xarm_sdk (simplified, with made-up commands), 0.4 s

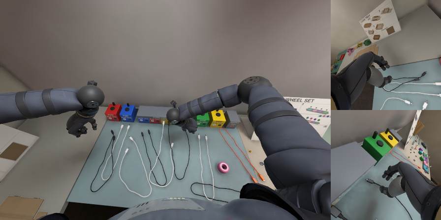R 463 -192 69, 6 0 -100, 3 -100 0, 25, tips 15 27 124, 24 67 125, 6 67 125, -10 40 66, -21 39 59. L 420 299 245, 5 1 -100, 17 -99 0, 24, tips 15 -27 124, 23 -66 125, 6 -67 125, -10 -40 66, -21 -39 60. Base. Head -7 50. Camera 126 -10 680, 64 -8 -77, -12 -99 0
right.set_servo_cartesian([463.1, -192.0, 68.7, -179.8, -3.2, 1.5])
right.set_gripper_position(220)
right.move_thumb(15.2, 27.0, 124.4)
right.move_index(23.7, 67.1, 125.2)
right.move_middle(6.4, 66.6, 124.9)
right.move_ring(-10.0, 40.0, 65.8)
right.move_little(-21.5, 39.3, 59.4)
left.set_servo_cartesian([419.7, 299.2, 244.5, 179.9, -3.1, 9.9])
left.set_gripper_position(216)
left.move_thumb(15.0, -27.2, 124.3)
left.move_index(23.5, -66.4, 125.4)
left.move_middle(6.1, -66.8, 125.4)
left.move_ring(-9.7, -40.4, 66.2)
left.move_little(-21.5, -39.2, 59.5)
base.move(0.0, 0.0, 0.0)
head.move(-7.0, 49.9)

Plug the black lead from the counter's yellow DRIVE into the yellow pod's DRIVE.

right.set_servo_cartesian([470.8, -195.6, 50.2, -179.9, -3.0, 2.5])
right.move_thumb(15.1, 27.0, 124.4)
right.move_index(23.4, 67.7, 125.2)
right.move_middle(6.3, 67.4, 125.3)
right.move_little(-20.8, 39.5, 59.4)
left.set_servo_cartesian([420.0, 300.1, 244.3, 179.9, -3.1, 9.9])
left.set_gripper_position(217)
left.move_thumb(15.1, -27.0, 124.4)
left.move_index(23.9, -66.5, 125.4)
left.move_middle(6.3, -66.6, 125.4)
left.move_ring(-10.2, -40.4, 66.2)
left.move_little(-21.1, -38.5, 59.6)
base.move(0.1, 0.0, 0.0)
